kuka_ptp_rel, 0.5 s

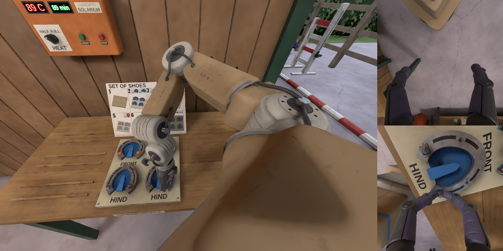R joints 97 26 -125 130 -61 -16 -100, 259 -219 58, 0 0 -100, 30 -95 0, 9, tips 0 -13 146, 0 13 146. L joints 101 49 -118 124 -70 -6 111, 307 314 96, 0 0 -100, -63 77 0, 126, tips 0 74 147, 0 -73 147. Torso joints 536. Base. Head -56 44. Camera 65 -67 609, 40 -60 -70, -83 -56 0

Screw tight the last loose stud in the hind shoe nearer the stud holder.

R: PTP_REL {A1 -2.45, A2 1.12, A3 2.40, A4 -0.55, A5 -2.25, A6 -0.90, A7 52.43}
R: GRIP(0.0)
L: PTP_REL {A1 -0.51, A2 -0.11, A3 -0.18, A4 -0.34, A5 0.35, A6 -0.43, A7 -0.26}
SET_torso({t1 3.0})
